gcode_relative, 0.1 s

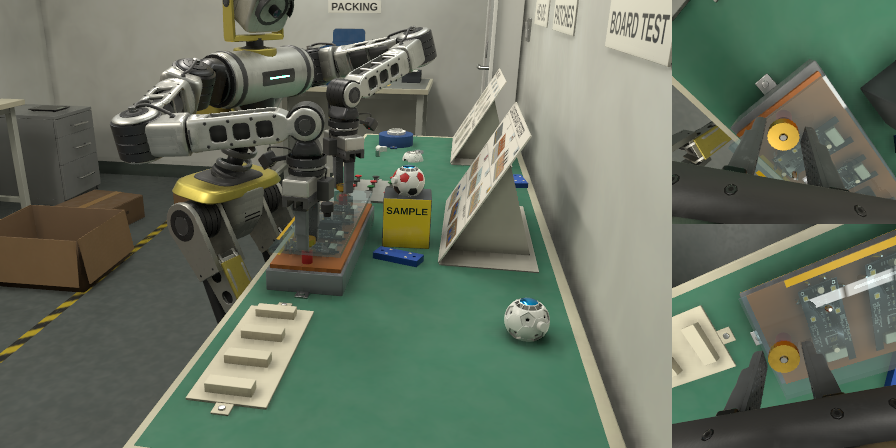R 442 -340 894, 0 0 -100, -26 96 0, 38. L 305 -17 894, 0 0 -100, 87 -49 0, 38. Base. Camera 1067 -1178 1291, -53 78 -33, 83 56 0

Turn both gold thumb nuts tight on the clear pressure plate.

T1 G91 G1 X-0.2 Y0.2 Z-0.3 A0.0 B0.1 C11.9 S38.2
T2 G91 G1 X0.0 Y0.0 Z0.0 A0.0 B0.0 C11.7 S38.2
